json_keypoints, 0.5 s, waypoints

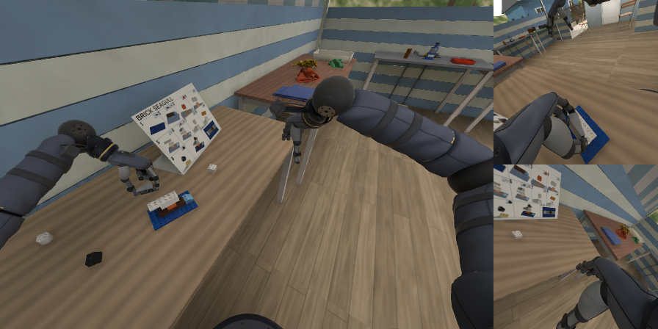R 547 -196 242, 0 0 -100, 100 0 0, 96, tips 15 -12 123, 21 106 124, 4 106 125, -13 107 122, -28 104 102. L 519 267 139, -33 -8 -94, -25 97 0, 27, tips 15 -17 124, 15 -75 125, 6 -44 64, -10 -41 57, -22 -41 52. Base. Camera 133 -10 561, 74 -8 -67, -11 -99 0
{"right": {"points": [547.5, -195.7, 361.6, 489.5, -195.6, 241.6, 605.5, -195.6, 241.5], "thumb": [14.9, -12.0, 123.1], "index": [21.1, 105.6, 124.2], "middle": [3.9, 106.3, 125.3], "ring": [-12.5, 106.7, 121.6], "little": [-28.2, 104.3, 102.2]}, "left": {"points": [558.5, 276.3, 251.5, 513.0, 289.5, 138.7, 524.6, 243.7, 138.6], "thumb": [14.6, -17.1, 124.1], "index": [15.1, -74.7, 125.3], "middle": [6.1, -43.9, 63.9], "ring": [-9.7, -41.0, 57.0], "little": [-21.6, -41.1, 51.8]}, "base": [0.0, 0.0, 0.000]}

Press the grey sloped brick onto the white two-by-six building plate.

{"right": {"points": [547.4, -195.6, 361.6, 489.3, -195.6, 241.6, 605.3, -195.6, 241.6]}, "left": {"points": [513.3, 315.3, 243.5, 513.7, 332.1, 123.6, 521.7, 300.6, 123.6], "thumb": [15.3, -29.6, 122.3], "index": [16.3, -62.7, 123.5], "middle": [6.1, -44.7, 62.7], "ring": [-10.6, -42.4, 55.7], "little": [-21.2, -40.9, 52.0]}}
